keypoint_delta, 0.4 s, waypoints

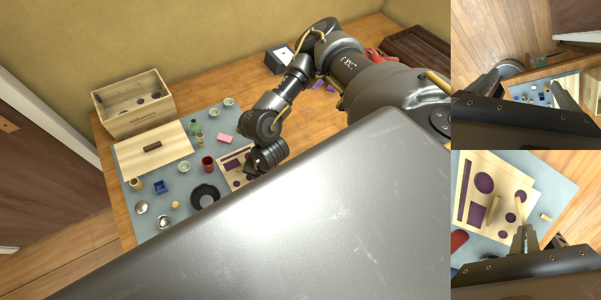R 112 672 239, 0 100 0, 93 0 -38, 7. L -502 422 63, 0 100 0, 5 0 100, 110. Base. Head -30 62. Camera 739, 0 88 47, 100 0 0

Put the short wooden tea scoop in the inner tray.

R493496513502499492497499509 L500500500 B500500500
